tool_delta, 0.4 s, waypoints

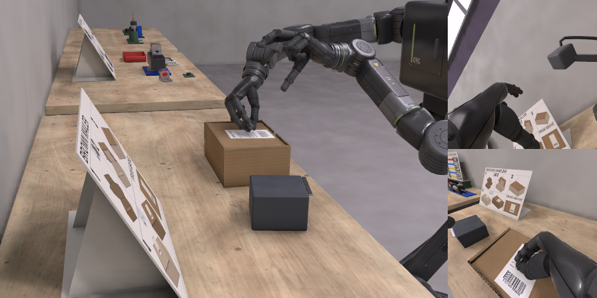R 71 378 1374, 27 83 -49, -88 0 -47, 0, tips 16 41 124, 24 50 125, 6 49 124, -10 42 60, -22 40 55. L 118 213 1297, -77 49 -40, 49 86 13, 96, tips 15 12 123, 23 -105 124, 6 -106 126, -10 -40 66, -21 -39 59. Base. Camera 495, 0 31 95, 100 -1 0

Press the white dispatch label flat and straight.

R499472513500500500501t500503499i500498499m500499500r500500500l500500500 L500500498500500500500t500500500i500500500m500500500r500500500l500500499 B500500500
